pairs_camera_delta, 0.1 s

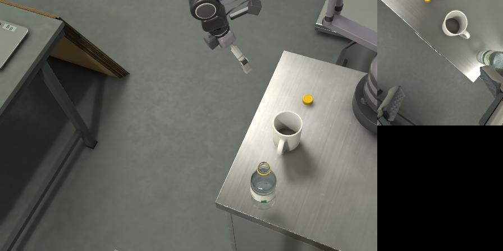R 105 -152 1100, 38 45 81, 50 63 -59, 92. Camera 1230, -12 -49 -86

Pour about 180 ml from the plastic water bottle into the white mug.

position x=+1 y=+27 z=-4 rotation rx=+2.2 ry=+8.3 rz=+2.5
